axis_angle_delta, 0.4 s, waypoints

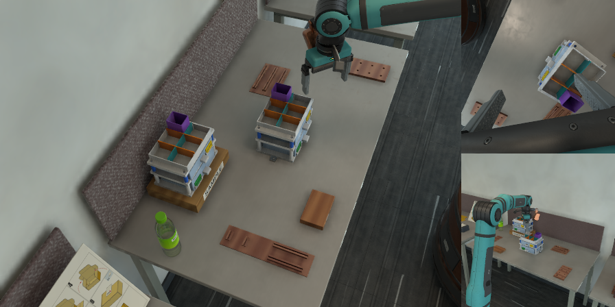R 659 416 906, 1 0 -100, 40 92 0, 110. Camera 94 1246 1860, 48 -39 -78, -70 -71 -8

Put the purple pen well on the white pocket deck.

position: -5.8 -0.7 1.5; rotation: 0.00 0.03 1.00 18.3
